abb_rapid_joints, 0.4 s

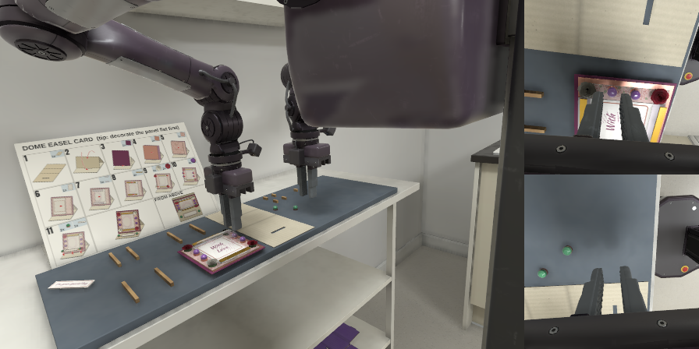R joints 96 46 -117 120 -68 -8 70, 377 -175 982, 0 0 -100, -100 -3 0, 18. L joints 88 19 -109 101 -71 -6 84, 406 37 964, 0 0 -100, -100 -3 0, 18. Torso joints 861. Base. Camera -128 386 1221, 75 -62 -24, -65 -75 -8
T_ROB_R: MoveAbsJ [95.6,45.8,-116.7,119.9,-68.1,-8.1,70.0], vmax, fine, tool0;
T_ROB_R: g_MoveTo 18.2;
T_ROB_L: MoveAbsJ [87.9,18.8,-109.1,101.5,-71.0,-6.4,83.9], vmax, fine, tool0;
T_ROB_L: g_MoveTo 18.1;
Set_torso [861.1];
Set_base [0.0,0.0,0.0];

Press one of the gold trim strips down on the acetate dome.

T_ROB_R: MoveAbsJ [95.3,45.7,-116.9,119.7,-67.8,-8.4,69.8], vmax, fine, tool0;
T_ROB_L: MoveAbsJ [89.7,19.9,-109.8,112.5,-71.9,-8.2,93.2], vmax, fine, tool0;
T_ROB_L: g_MoveTo 0.1;
Set_torso [863.9];
